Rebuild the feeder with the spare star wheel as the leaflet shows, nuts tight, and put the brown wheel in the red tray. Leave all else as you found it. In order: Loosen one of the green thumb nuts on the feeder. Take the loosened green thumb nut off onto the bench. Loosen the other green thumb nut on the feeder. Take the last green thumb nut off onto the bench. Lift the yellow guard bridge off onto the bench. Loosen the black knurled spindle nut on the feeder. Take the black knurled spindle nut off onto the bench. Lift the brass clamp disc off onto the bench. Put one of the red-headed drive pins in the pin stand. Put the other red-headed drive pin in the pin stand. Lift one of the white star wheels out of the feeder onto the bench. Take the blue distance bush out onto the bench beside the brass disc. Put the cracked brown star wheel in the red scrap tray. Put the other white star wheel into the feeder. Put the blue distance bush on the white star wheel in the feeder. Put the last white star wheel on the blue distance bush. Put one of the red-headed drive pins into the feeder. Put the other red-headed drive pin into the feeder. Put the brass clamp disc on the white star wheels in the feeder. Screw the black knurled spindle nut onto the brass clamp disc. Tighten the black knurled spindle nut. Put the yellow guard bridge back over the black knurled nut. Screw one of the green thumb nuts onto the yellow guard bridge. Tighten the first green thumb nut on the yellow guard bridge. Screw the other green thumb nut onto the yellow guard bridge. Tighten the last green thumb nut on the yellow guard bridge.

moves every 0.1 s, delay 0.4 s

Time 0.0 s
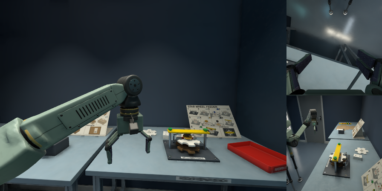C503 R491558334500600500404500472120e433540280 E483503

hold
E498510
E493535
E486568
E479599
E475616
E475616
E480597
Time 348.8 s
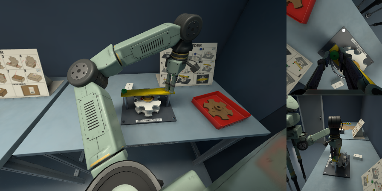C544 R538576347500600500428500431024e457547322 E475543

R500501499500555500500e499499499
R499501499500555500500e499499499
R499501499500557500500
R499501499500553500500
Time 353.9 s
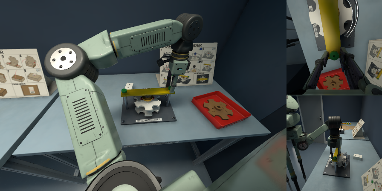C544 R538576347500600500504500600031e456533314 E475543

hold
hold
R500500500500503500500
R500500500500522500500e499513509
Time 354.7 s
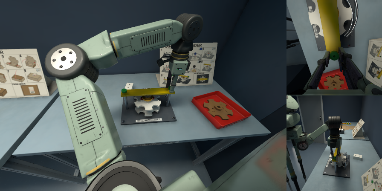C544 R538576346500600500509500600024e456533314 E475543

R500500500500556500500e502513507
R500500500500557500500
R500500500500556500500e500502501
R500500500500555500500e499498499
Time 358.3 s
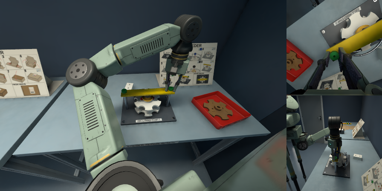C544 R538577346500600500410500543024e456546322 E475543

hold
hold
hold
hold
hold
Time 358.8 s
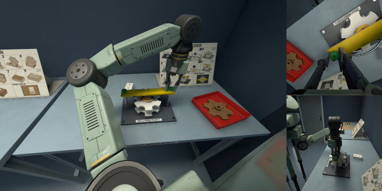C544 R538577346500600500410500544025e457546322 E475543

hold
hold
R500498500
R500492500500499500500
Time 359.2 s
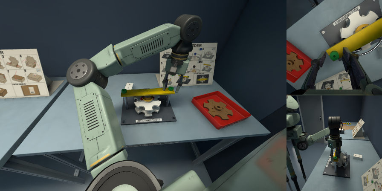C544 R538577346500600500411500545054e457546322 E475543

R500484499501498500500
R498476494
R494473487
R488479473
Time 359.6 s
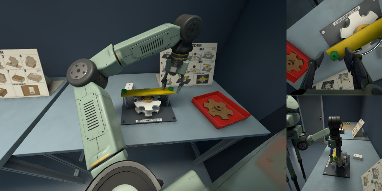C544 R538576346500600500411500545060e457546322 E475543

R482485459
R478491451
R478493450e474495479
R482495457e479496482
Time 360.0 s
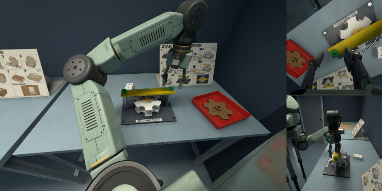C544 R537567344500600500410500544060e457542320 E475543

R487497469e486498487
R493499484
R497500495
hold
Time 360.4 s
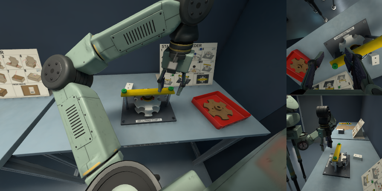C544 R528562325500600502410500544060e447539312 E475543

hold
hold
hold
hold
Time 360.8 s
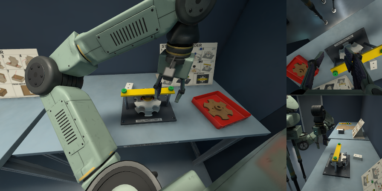C544 R525561317500600501410500544060e443538308 E475543

hold
hold
hold
hold
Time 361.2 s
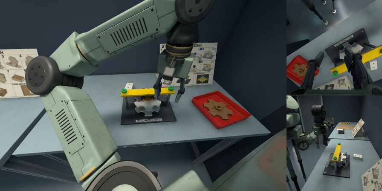C544 R525561317500600501410500544060e443538309 E475543

hold
hold
hold
hold
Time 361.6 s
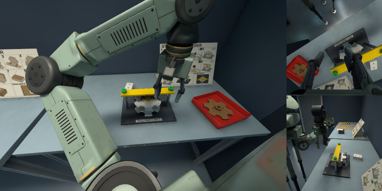C544 R525561317500600500410500544060e443538309 E475543

done
